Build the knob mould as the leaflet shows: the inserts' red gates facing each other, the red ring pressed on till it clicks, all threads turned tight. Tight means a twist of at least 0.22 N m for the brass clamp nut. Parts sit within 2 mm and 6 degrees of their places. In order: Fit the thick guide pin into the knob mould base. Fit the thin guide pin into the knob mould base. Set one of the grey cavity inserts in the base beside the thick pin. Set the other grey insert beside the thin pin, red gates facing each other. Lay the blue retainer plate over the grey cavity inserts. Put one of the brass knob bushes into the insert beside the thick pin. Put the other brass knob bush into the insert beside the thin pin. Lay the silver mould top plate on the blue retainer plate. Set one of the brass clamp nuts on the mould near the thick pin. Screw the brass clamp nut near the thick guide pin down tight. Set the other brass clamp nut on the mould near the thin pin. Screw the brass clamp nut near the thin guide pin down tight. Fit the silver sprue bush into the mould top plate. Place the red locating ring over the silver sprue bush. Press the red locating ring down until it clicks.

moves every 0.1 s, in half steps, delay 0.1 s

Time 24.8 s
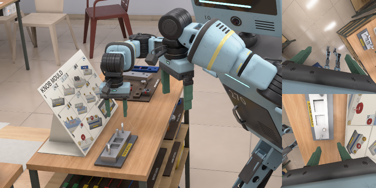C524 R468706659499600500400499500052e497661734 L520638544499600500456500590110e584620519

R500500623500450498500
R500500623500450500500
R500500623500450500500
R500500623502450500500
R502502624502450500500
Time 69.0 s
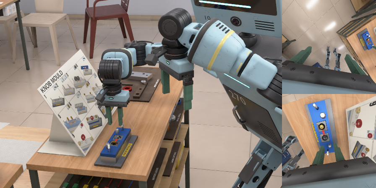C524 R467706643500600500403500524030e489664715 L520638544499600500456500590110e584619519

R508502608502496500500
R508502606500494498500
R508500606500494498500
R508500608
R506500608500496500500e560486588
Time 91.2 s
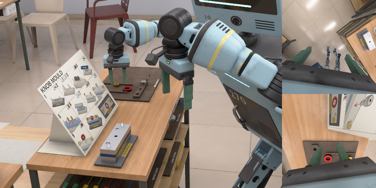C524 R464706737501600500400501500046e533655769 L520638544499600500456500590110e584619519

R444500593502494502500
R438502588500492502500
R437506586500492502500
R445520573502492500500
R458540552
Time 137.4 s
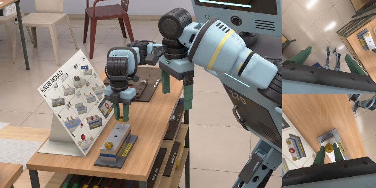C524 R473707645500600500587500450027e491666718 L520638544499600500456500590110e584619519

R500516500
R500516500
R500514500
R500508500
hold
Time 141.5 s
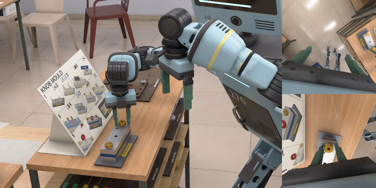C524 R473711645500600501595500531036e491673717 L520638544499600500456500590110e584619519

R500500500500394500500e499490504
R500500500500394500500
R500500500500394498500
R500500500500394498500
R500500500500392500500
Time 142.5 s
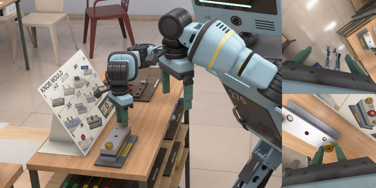C524 R473711645500600501433499574036e491670718 L520638544499600500456500590110e584619519

R500500500500392500500e500490502
R500500500500392500500
R500498500500394500500
R500502500500394498500
R500500500500394498500
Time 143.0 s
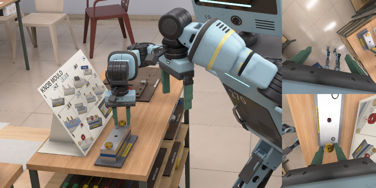C524 R473711645500600501401500484036e491669718 L520638544499600500456500590110e584619519

R500500500500394500500e499492504
R500500500500394500500
R500500500500392500500
R500500500498392500500
R500500500498394500500e500494502
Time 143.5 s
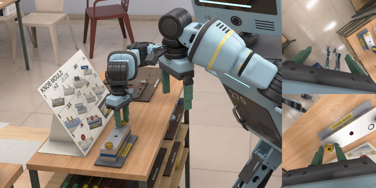C524 R473711645500600501450501413036e491668718 L520638544499600500456500590110e584619519

R500500500500394500500
R500500500500392500500
R500500500500392500500
R500500500500394500500e500492502
R500500500500400500500
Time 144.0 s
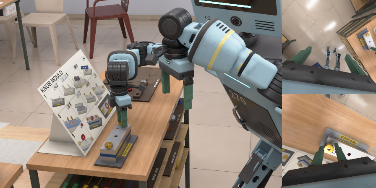C524 R473711645500600501554501416036e491667719 L520638544499600500456500590110e584619519

R500500500500438500500
R500500500500478500500
hold
R500500500500500500464
hold
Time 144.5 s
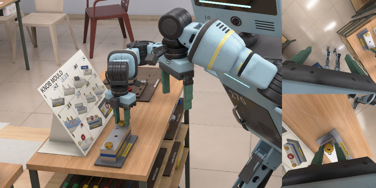C524 R473711645500600501581501442035e491666719 L520638544499600500456500590110e584619519

hold
hold
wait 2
R500500500498546500500
R500500500498592500500
R500500500500610500500
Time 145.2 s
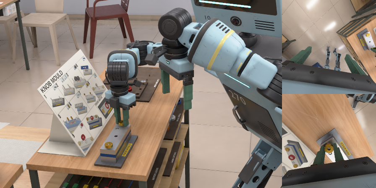C524 R473711645500600501566501425027e491667719 L520638544499600500456500590110e584619519

R500500500500612500500e500498500
R500500500500614500500
R500500500500612500500
R500500500500612500500
R500500500500612500500
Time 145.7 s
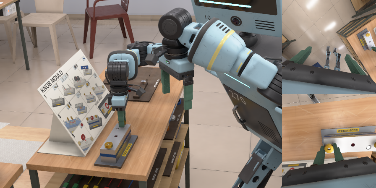C524 R473711645500600501469500405027e491668718 L520638544499600500456500590110e584619519

R500500502500612500500e500500500
R500500502500612500500
R500500502500614500500
R500500502502612500500
R502500502502612500500e500500500
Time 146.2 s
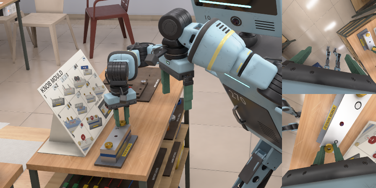C524 R473711645500600500402500479027e491669718 L520638544499600500456500590110e584619519

R502500502500612500500
R502500502500614500500
R502500502502612500500
R502500502502612500500e500502500
R502500502500612500500
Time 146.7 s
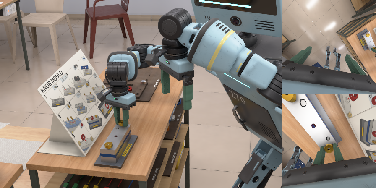C524 R473711645500600500433500574027e491670718 L520638544499600500456500590110e584619519

R502500502500612500500
R502500502502612500500
R502500500502612500500e500502498
R502500500500612500500
R502500500500612500500
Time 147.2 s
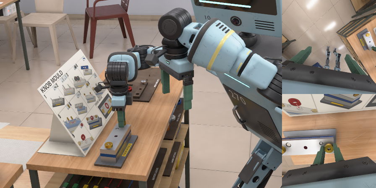C524 R473711645500600500530500595027e491671718 L520638544499600500456500590110e584619519

R502500500500612500500
R502500500500612500500e500502500
R502500500500604498510
R502500500500566498509
R500500500500524500500
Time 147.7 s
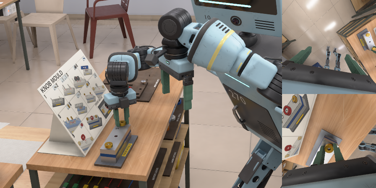C524 R473711645500600500596500528036e491673718 L520638544499600500456500590110e584619519

R500500500
R500500500500492500500
R500500500500454500500
R500500500500412500500
R500500500500392500500e498490500
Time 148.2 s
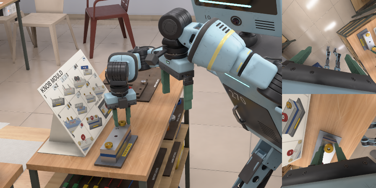C524 R473711645500600500589500546036e491673718 L520638544499600500456500590110e584619519

R500500500500388500500
R500500500500388500500
R500500500500388500500
R500500500500388500500e500490502
R500500500500388500500
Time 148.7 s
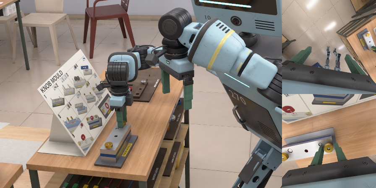C524 R473711645500600501506499600036e491671718 L520638544499600500456500590110e584619519

R500498500500388500500
R500500500500388498500
R500500500500388498500
R500500500500388500500e499492504
R500500500500388500500
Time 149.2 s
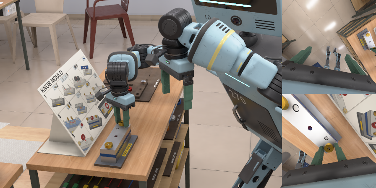C524 R473711645500600501417500556036e491670718 L520638544499600500456500590110e584619519

R500500500500388500500
R500500498500388500500
R500500500500388500500e500492502
R500500500500388500500
R500500500498388500500
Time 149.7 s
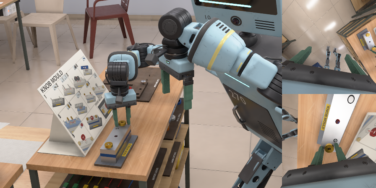C524 R473711645500600501410500456036e491668718 L520638544499600500456500590110e584619519

R500500500500388500500
R500500500500388500500e500492502
R500500500500388500500
R500500500500388500500
R500500500500388500500
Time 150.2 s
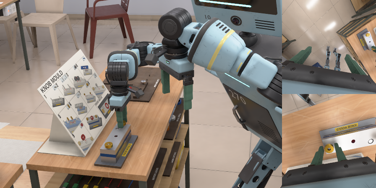C524 R473711645500600501492501400036e491667719 L520638544499600500456500590110e584619519

R500500500500388500500e500494502
R500500500500388500500
R500500500500394500500
R500500500500434500500
R500500500500476500500
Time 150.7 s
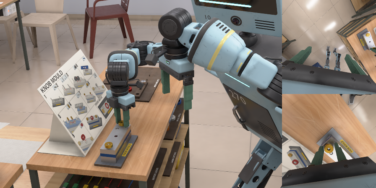C524 R473711645500600501579501439036e491667719 L520638544499600500456500590110e584619519

hold
R500500500500500500464
hold
hold
hold
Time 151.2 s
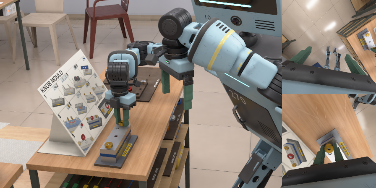C524 R473711645500600501582501442026e491667719 L520638544499600500456500590110e584619519

hold
hold
R500500500500546498500
R500500500500592500500e500498500
R500500500500612500500
R500500500500612500500
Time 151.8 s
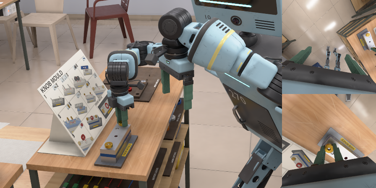C524 R473711645500600501540501408025e491667719 L520638544499600500456500590110e584619519

R500500500500612500500
R500500500500612500500e500500502
R500500500500612500500
R500500500500614500500
R500500502500614500500
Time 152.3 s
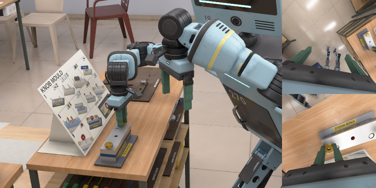C524 R473711645500600500441500419025e491668718 L520638544499600500456500590110e584619519

R500500502502612500500
R500500502502612500500e500500500
R500500502500612500500
R502500502502612500500
R502500502502612500500
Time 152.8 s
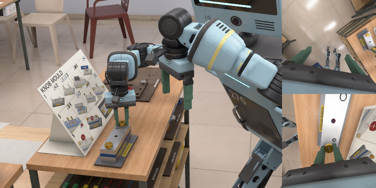C524 R473711645500600500401500510025e491669718 L520638544499600500456500590110e584619519

R502500502500612500500e500500500
R502500502500614500500
R502500502500614500500
R502500502500612500500
R502500502500610500500
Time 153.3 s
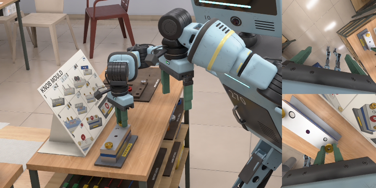C524 R473711645500600500459500591025e491671718 L520638544499600500456500590110e584619519

R502500500500612500500e500500498
R502500500500612500500
R502500500500612500500
R502500500500612498500
R502500500500612498500e500502500
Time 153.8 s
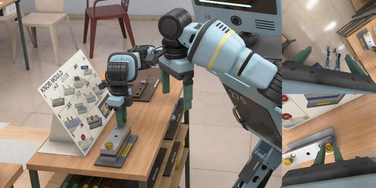C524 R473711645500600500558500582025e491672718 L520638544499600500456500590110e584619519

R502500500500612500500
R502500500500606500511
R502500500500566500500
R502500500500524500500
hold
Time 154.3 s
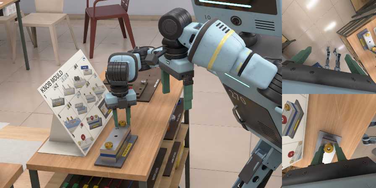C524 R473711645500600500597500524036e491673718 L520638544499600500456500590110e584619519

R500500500500492500500
R498500500500454500500
R500500500500412500500
R500500500500392500500e498490500
R500500500500388500500
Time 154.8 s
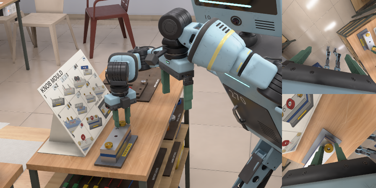C524 R473711645500600500571500570036e491672718 L520638544499600500456500590110e584619519

R500500500500388500500
R500500500500386500500
R500500500500386500500e498490500
R500500500500388500500
R500500500500388500500
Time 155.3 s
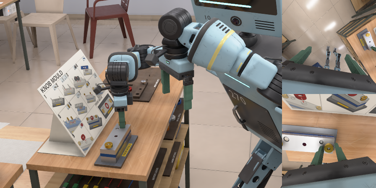C524 R473711645500600500475500597036e491670718 L520638544499600500456500590110e584619519

R500500500500388500500
R500500500500388500500e500490502
R500500500500388500500
R500500500500388500500
R500500500500388500500
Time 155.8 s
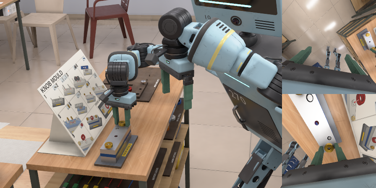C524 R473711645500600500404500527036e491669718 L520638544499600500456500590110e584619519

R500500500500388500500
R500500500500388500500e498490498
R500500500500388500500
R500500500500388500500
R500500500500388500500
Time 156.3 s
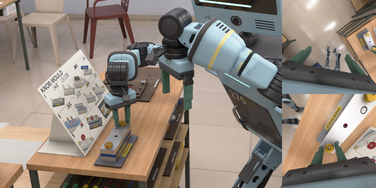C524 R473711645500600501428500430036e491668719 L520638544499600500456500590110e584619519

R500500500500388500500e500494502
R500500500500388500500
R500500500500388500500
R500500500500388500500
R500500500500388500500e500492502
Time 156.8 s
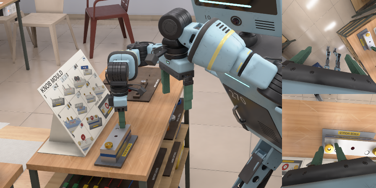C524 R473711645500600501524501403036e491668718 L520638544499600500456500590110e584619519

R500500500500388500500
R500500500498396500500
R500500500500436500500
R500500500500476500500
hold
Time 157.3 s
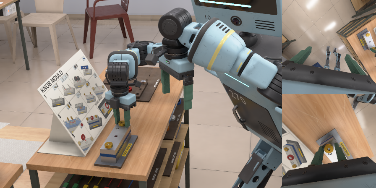C524 R473711645500600501582501442036e491667719 L520638544499600500456500590110e584619519

R500500500500500500464
hold
hold
hold
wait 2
R500500500500546500500
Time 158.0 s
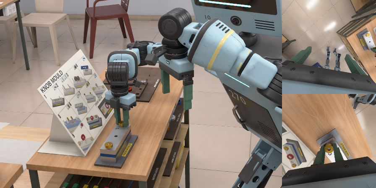C524 R473711645500600501582501442026e491667719 L520638544499600500456500590110e584619519

R500500500500592500500e500498500
R500500500500612500500
R500500500500612500500
R500500500500612500500
R500500500500612500500e500500500
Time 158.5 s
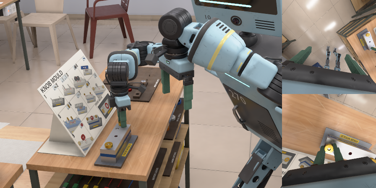C524 R473711645500600501510501401026e491668718 L520638544499600500456500590110e584619519

R500500500500614500500
R500500500500612500500
R500500502500612500500
R500500502500612500500
R500500502502614500500e500500500
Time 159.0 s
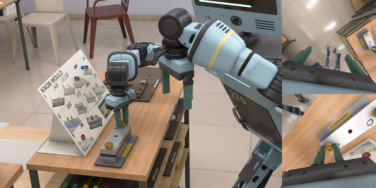C524 R473711645500600500419500441026e491669718 L520638544499600500456500590110e584619519

R500500502502612500500
R502500502502612500500
R502500502500612500500
R502500502500612500500e500500500
R502500502502612500500
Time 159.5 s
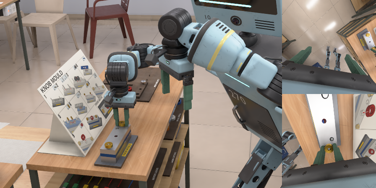C524 R473711645500600500408500540026e491670718 L520638544499600500456500590110e584619519

R502500502502612500500
R502500502500612500500
R502500502500612500500
R502500500500614500500e500500500
R502500500500612498500
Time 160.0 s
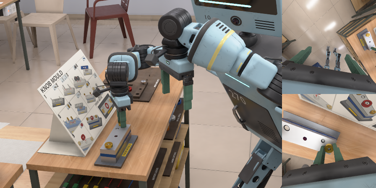C524 R473712645500600500489500599026e491671718 L520638544499600500456500590110e584619519

R502500500500612498500
R502500500500612500500
R502500500502612500500
R502500500500612500500e500502498
R502500500500606500510
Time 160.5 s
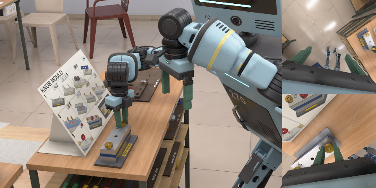C524 R473712645500600501580500560026e491673718 L520638544499600500456500590110e584619519

R502500500500566500500
R500500500500524500500
hold
R500500500500492500500
R500500500500454500500
